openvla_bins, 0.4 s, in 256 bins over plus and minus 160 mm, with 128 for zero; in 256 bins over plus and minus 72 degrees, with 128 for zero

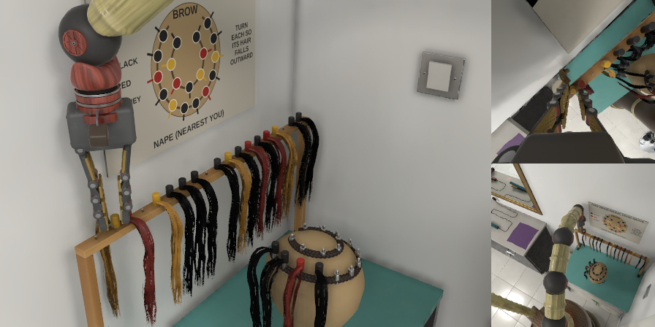R -207 75 878, 1 89 45, 97 -11 21, 20. Base. Camera 1543, 0 -89 -45

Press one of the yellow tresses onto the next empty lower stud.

128 128 128 128 128 128 0 128 128 128
